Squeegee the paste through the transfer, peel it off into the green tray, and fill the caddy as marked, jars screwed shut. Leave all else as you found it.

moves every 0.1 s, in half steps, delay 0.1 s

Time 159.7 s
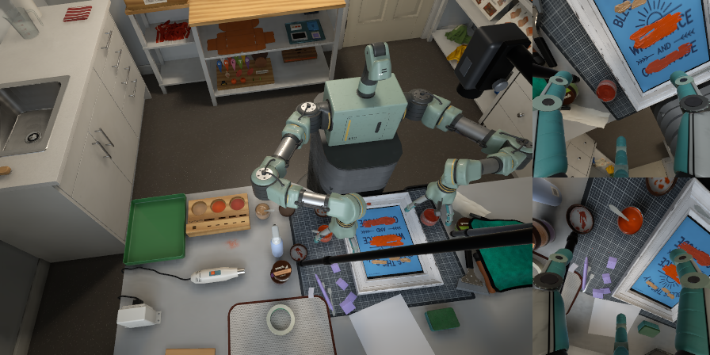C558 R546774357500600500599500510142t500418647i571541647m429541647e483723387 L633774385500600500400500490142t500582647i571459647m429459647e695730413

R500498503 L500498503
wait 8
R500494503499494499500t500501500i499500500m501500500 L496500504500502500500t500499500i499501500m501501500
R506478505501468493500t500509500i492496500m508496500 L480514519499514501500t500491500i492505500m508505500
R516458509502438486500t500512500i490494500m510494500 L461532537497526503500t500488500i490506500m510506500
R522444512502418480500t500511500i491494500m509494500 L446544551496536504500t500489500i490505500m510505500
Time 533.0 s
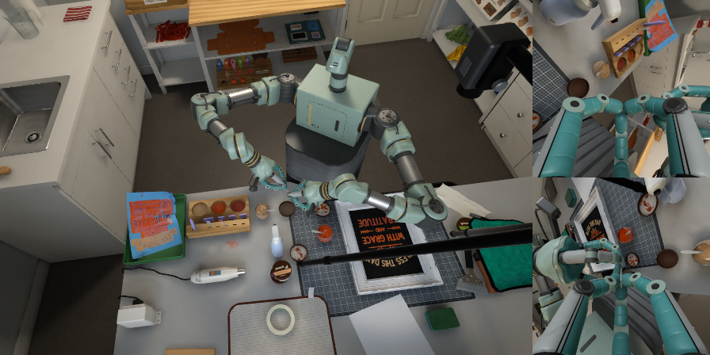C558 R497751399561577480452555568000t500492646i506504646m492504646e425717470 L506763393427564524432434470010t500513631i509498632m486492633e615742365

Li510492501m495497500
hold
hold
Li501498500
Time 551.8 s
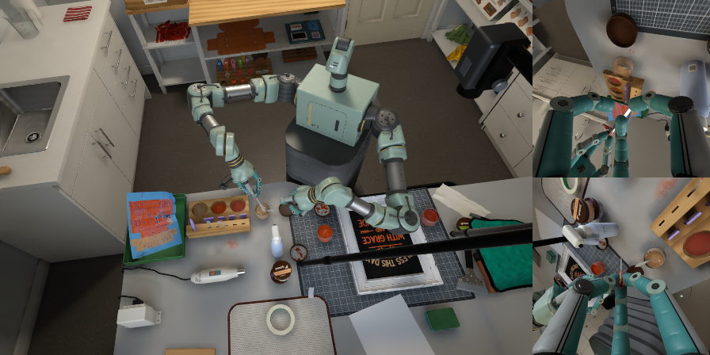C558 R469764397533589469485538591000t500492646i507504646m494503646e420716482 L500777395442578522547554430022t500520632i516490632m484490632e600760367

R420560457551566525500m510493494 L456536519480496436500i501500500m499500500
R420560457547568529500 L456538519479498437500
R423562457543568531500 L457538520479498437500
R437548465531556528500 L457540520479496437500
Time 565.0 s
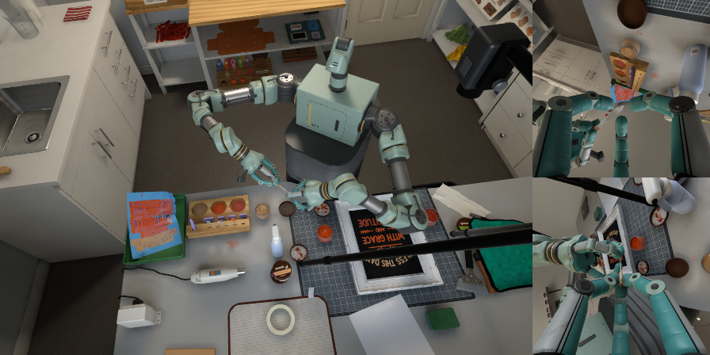C558 R491749403571559463469574559000t500492646i506504646m495503646e416728486 L505763393427565523538566435027t500521632i519490633m482490632e607760367

hold
hold
hold
L511490499
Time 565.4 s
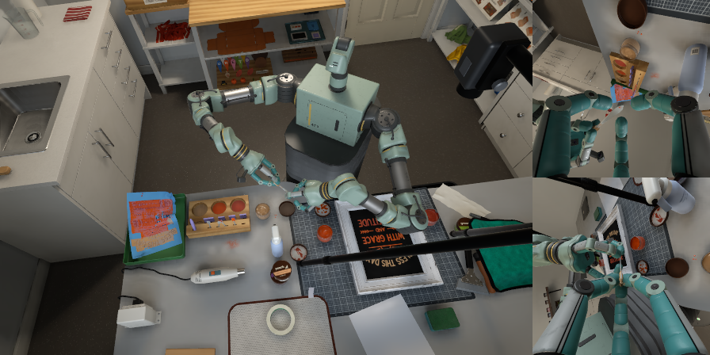C558 R491749403571559463469574559000t500492646i506504646m495503646e416728486 L505763393427565523538566435029t500523632i520489633m480489633e607760367

L527476494
R495492506 L544472494497502497500t500508500i507496500m493496500
R484484512 L552486496492506490500t500512504i514491508m486492508
R468486509510506504500 L556518507485510481500t500518513i519488514m480488514
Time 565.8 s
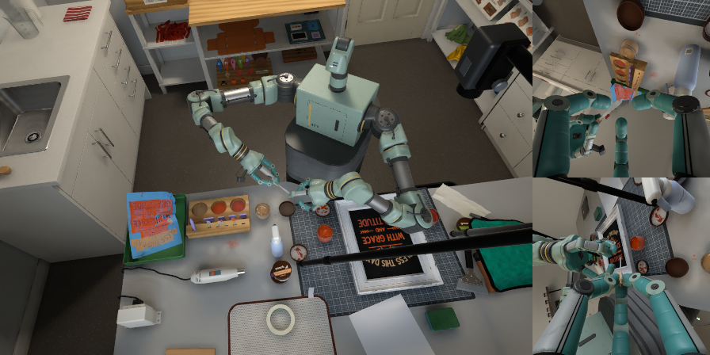C558 R490749403571559463469574559000t500492646i506504646m495503646e416728486 L510760392428565523538565434037t500527633i523487633m477487633e610758367

R455504499526516510500 L555550520477514469500t500521513i517490511m483490511
R448528485545528516500i490493493m510494494 L554576530471518460500t500516508i513493506m487492506
R448546474553538522500 L551588533470520456500
R446558467558546526500 L551590533471522455500
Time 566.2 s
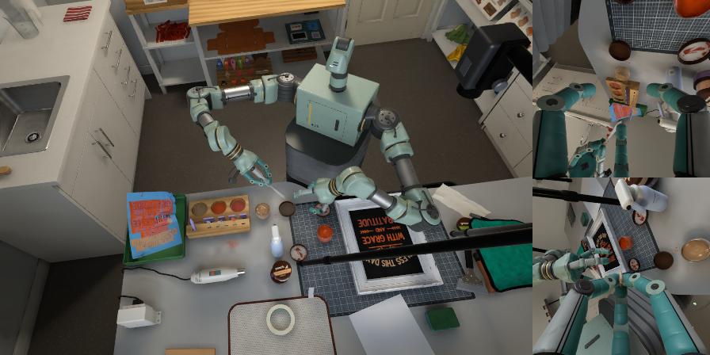C558 R482751402563570467472561574000t500492646i506504646m495503646e417724486 L521770395444581518543547423084t500550647i543475646m457475646e614753367

R446562464557550530500 L551590533474524455500t500502500i501499500
R446562464552552532500 L553590534474524455500
R446562464550556534500 L553590534477524454500
R446562467546558536500 L553590534478526453500
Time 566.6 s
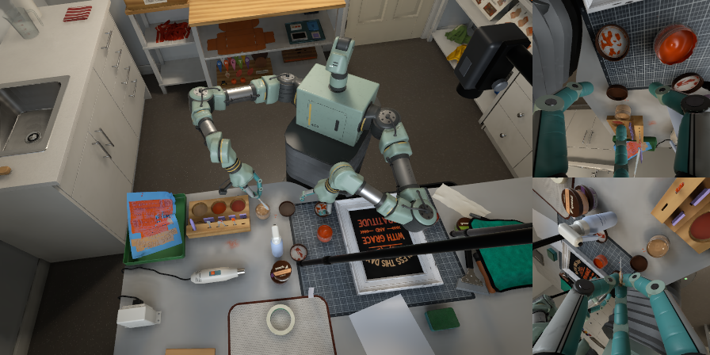C558 R471764396541589479491527596000t500492646i506504646m495503646e422716476 L530787401471595510540521411089t500552647i545474647m455474647e609749365

R446562464541560538500 L551590533479526451500
R447562466536560538500 L542574528484522461500
R449562467530558541500 L525542517490512478500
R459550474523548534500 L509512508497504492500
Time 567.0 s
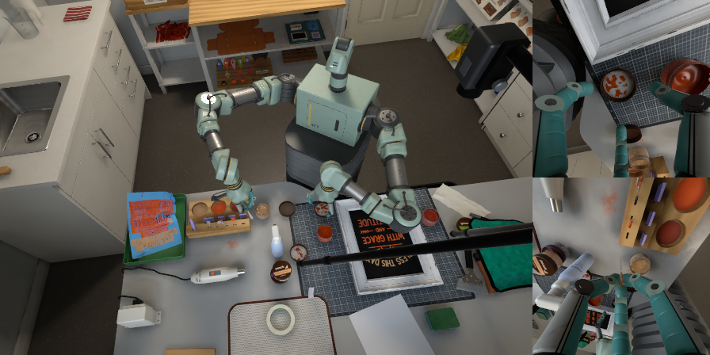C558 R460776390514599493525503597000t500492646i506503646m495503646e430711463 L540803406498600501529501404089t500552647i545474647m455474647e598748364

R477528484514530523500 L503498503
R491512495
hold
R500498503499500501500
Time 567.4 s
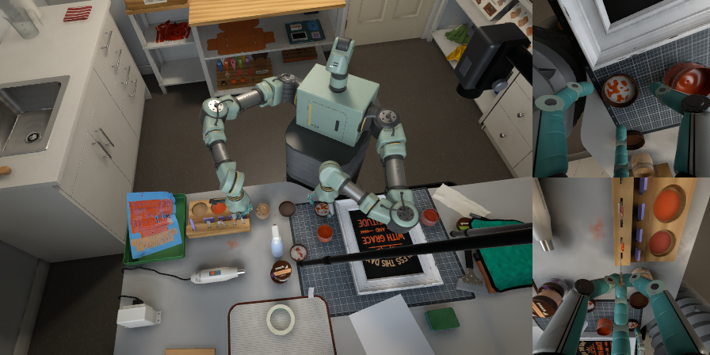C558 R456781387500600501542499591000t500492646i506503646m495503646e437710454 L540804406500600500528500404089t500552647i545474647m455474647e596748364

R500498503
hold
hold
R502502504t500513493i485489490m515492490 L496532504
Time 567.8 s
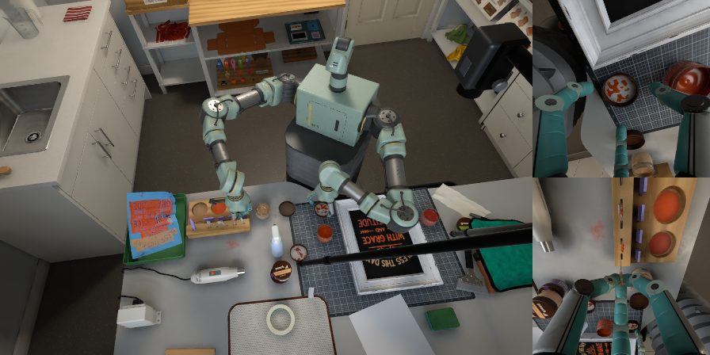C558 R455781387500600500541500591000t500492646i506503646m495503646e437710454 L540804406500600500528500404089t500552647i545474647m455474647e596748364

R503506506t500516491i482488487m518490487 L492562509
Rt500516490i482488486 L492574509
Rm518490487 L496558504
R500498503i482487486 L500532503
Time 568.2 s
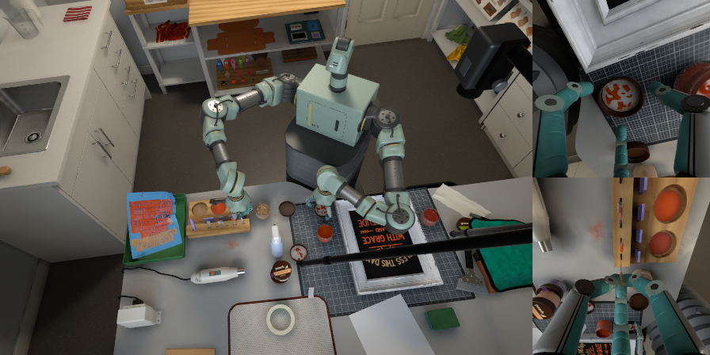C558 R456783387500600500541500591000t500493646i505503646m495502646e437711454 L539814407500600500528500404089t500552647i545474647m455474647e595754365

hold
hold
hold
R500498503
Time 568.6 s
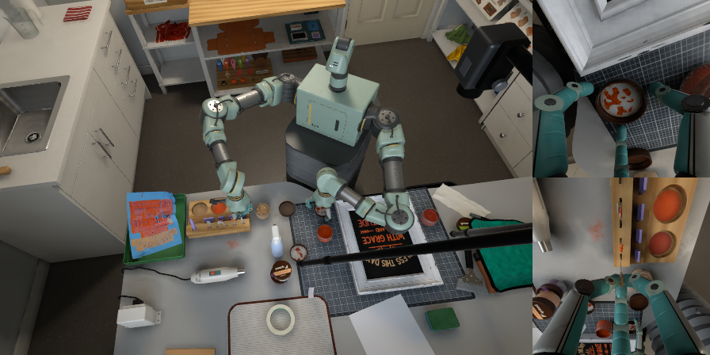C558 R456783387500600500541500591000t500493646i505503646m496502646e437711454 L539816407500600500528500404089t500552647i545474646m454474647e596757366

R500498506
hold
hold
hold
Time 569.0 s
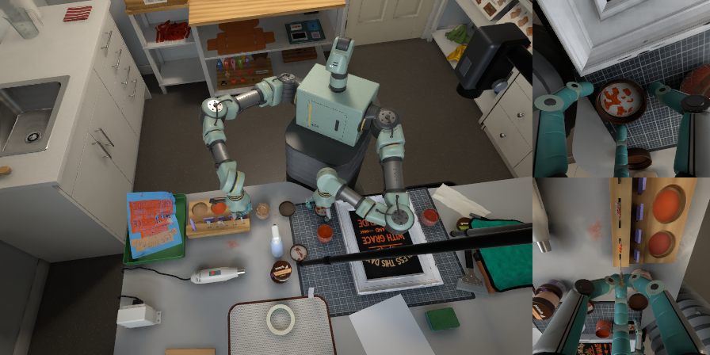C558 R455783388500600500541500591000t500493646i505503646m496502646e436711455 L539816407500600500528500404089t500552647i545474646m454474647e596757366

Lt500496500i496502500m504502500
Lt500488496i489506496m511506496
R502496504 Lt500488495
Lt500496499i495503498m505503498
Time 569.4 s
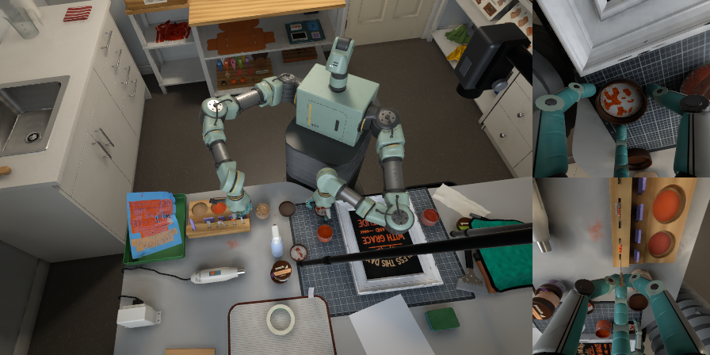C558 R455783388500600500541500591000t500493646i505503646m496502646e436711455 L539816407500600500528500404074t500544645i539477644m461477645e596757366

Lt500493500i493505501m507504501
Lt500487498i485510499m514508499
Lt500481495i478514495m521512495
hold
